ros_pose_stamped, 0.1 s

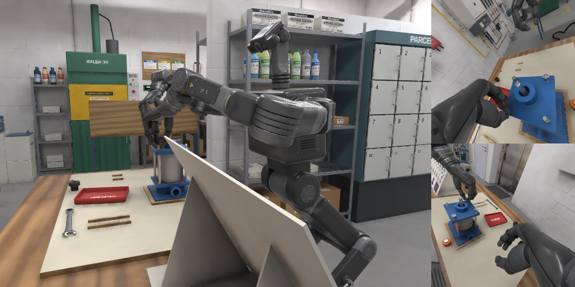R 438 -253 232, -17 30 -94, 87 50 1, 19, tips 15 30 124, 24 64 126, 6 63 125, -10 41 66, -21 39 59. L 479 44 189, 4 -8 -100, -65 76 -9, 3, tips 15 -37 124, 24 -55 126, 6 -56 125, -10 -42 56, -22 -41 51. Base. Camera 647 971 343, -35 -92 -16, -93 36 1
right_pose: {position: {x: 0.4377, y: -0.2532, z: 0.2324}, orientation: {x: -0.492, y: -0.853, z: -0.089, w: 0.149}}
right_gripper: {position: 0.0188}
right_thumb: {thumb_x: 0.0145, thumb_y: 0.0297, thumb_z: 0.1244}
right_index: {index_x: 0.0240, index_y: 0.0636, index_z: 0.1256}
right_middle: {middle_x: 0.0065, middle_y: 0.0634, middle_z: 0.1250}
right_ring: {ring_x: -0.0096, ring_y: 0.0405, ring_z: 0.0660}
right_little: {little_x: -0.0210, little_y: 0.0394, little_z: 0.0593}
left_pose: {position: {x: 0.4794, y: 0.0441, z: 0.1895}, orientation: {x: -0.344, y: 0.938, z: -0.047, w: 0.005}}
left_gripper: {position: 0.0034}
left_thumb: {thumb_x: 0.0154, thumb_y: -0.0370, thumb_z: 0.1238}
left_index: {index_x: 0.0244, index_y: -0.0554, index_z: 0.1256}
left_middle: {middle_x: 0.0063, middle_y: -0.0555, middle_z: 0.1247}
left_ring: {ring_x: -0.0100, ring_y: -0.0420, ring_z: 0.0561}
left_little: {little_x: -0.0217, little_y: -0.0412, little_z: 0.0509}
base: {forward: 0.0000, left: 0.0000, turn_left: 0.000}

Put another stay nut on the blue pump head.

right_pose: {position: {x: 0.4380, y: -0.2533, z: 0.2322}, orientation: {x: -0.492, y: -0.853, z: -0.088, w: 0.149}}
right_gripper: {position: 0.0186}
right_thumb: {thumb_x: 0.0145, thumb_y: 0.0290, thumb_z: 0.1242}
right_index: {index_x: 0.0240, index_y: 0.0634, index_z: 0.1255}
right_little: {little_x: -0.0216, little_y: 0.0395, little_z: 0.0588}
left_pose: {position: {x: 0.4797, y: 0.0441, z: 0.1887}, orientation: {x: -0.345, y: 0.938, z: -0.046, w: 0.005}}
left_gripper: {position: 0.0078}
left_thumb: {thumb_x: 0.0155, thumb_y: -0.0346, thumb_z: 0.1240}
left_index: {index_x: 0.0249, index_y: -0.0584, index_z: 0.1257}
left_middle: {middle_x: 0.0064, middle_y: -0.0585, middle_z: 0.1248}
left_ring: {ring_x: -0.0105, ring_y: -0.0415, ring_z: 0.0567}
left_little: {little_x: -0.0213, little_y: -0.0413, little_z: 0.0508}
base: {forward: 0.0001, left: 0.0002, turn_left: 0.000}
